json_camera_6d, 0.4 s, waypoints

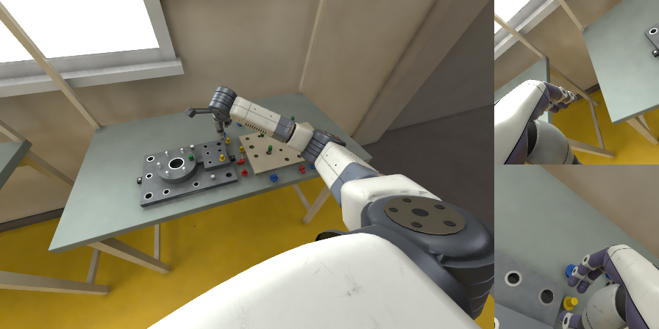R -110 -130 707, -1 64 76, -24 -74 63, 30, tips 15 24 125, 24 69 125, 6 69 125, -10 40 66, -21 39 60. L -504 125 179, 0 64 77, 47 68 -56, 96, tips 15 12 123, 21 -106 124, 4 -106 125, -13 -107 122, -28 -104 102. Base. Head -28 50. Camera 542, 0 -64 -77
{"right": {"position": [-0.110, -0.130, 0.707], "rotation": [-0.972, 0.176, -0.156, -0.235, -0.744, 0.625], "gripper": 0.030, "thumb": [0.015, 0.024, 0.125], "index": [0.024, 0.069, 0.125], "middle": [0.006, 0.069, 0.125], "ring": [-0.010, 0.040, 0.066], "little": [-0.021, 0.039, 0.060]}, "left": {"position": [-0.504, 0.125, 0.179], "rotation": [0.882, -0.362, 0.302, 0.472, 0.677, -0.565], "gripper": 0.096, "thumb": [0.015, 0.012, 0.123], "index": [0.021, -0.106, 0.124], "middle": [0.004, -0.106, 0.125], "ring": [-0.013, -0.107, 0.122], "little": [-0.028, -0.104, 0.102]}, "base": [0.000, 0.000, 0.000], "head": [-0.493, 0.875]}

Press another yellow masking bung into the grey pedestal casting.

{"right": {"position": [-0.086, -0.138, 0.738], "rotation": [-0.990, 0.109, -0.092, -0.143, -0.762, 0.632], "gripper": 0.030, "thumb": [0.015, 0.024, 0.124], "index": [0.023, 0.069, 0.125], "middle": [0.006, 0.069, 0.125], "ring": [-0.010, 0.041, 0.065], "little": [-0.021, 0.039, 0.060]}, "left": {"position": [-0.504, 0.125, 0.179], "rotation": [0.882, -0.362, 0.302, 0.471, 0.677, -0.565], "gripper": 0.096, "thumb": [0.015, 0.012, 0.123], "index": [0.021, -0.106, 0.124], "middle": [0.004, -0.106, 0.125], "ring": [-0.013, -0.107, 0.122], "little": [-0.028, -0.104, 0.102]}, "base": [0.000, 0.000, 0.000], "head": [-0.492, 0.875]}
